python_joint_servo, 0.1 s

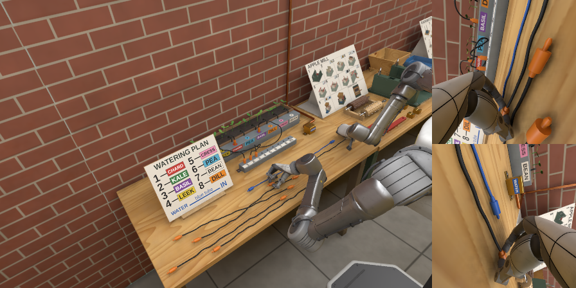R joints 69 55 -122 109 14 -82 94, 591 -376 7, 4 -67 -74, 100 1 4, 5, tips 17 35 123, 19 65 124, 7 47 80, -11 44 72. L joints 24 23 -54 97 -23 -92 35, 601 199 7, 13 66 -74, -99 15 -4, 5, tips 17 -35 122, 19 -64 124, 7 -47 81, -11 -43 71. Torso joints 761. Base. Camera -110 857 1003, 70 -38 -60, -55 -83 -12
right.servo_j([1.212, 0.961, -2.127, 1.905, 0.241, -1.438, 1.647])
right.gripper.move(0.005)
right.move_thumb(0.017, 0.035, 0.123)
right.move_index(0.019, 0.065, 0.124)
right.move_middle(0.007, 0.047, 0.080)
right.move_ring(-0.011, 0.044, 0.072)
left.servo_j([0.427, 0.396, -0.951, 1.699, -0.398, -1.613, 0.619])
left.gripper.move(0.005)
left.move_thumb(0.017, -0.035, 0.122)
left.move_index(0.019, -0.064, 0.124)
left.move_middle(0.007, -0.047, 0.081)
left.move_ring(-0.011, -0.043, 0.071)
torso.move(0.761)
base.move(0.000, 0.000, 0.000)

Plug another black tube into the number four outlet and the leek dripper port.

right.servo_j([1.210, 0.959, -2.128, 1.900, 0.240, -1.436, 1.649])
right.gripper.move(0.000)
right.move_thumb(0.018, 0.041, 0.123)
right.move_index(0.020, 0.059, 0.124)
right.move_middle(0.006, 0.047, 0.079)
left.servo_j([0.428, 0.395, -0.951, 1.695, -0.398, -1.610, 0.621])
left.gripper.move(0.000)
left.move_thumb(0.017, -0.037, 0.122)
left.move_index(0.019, -0.061, 0.124)
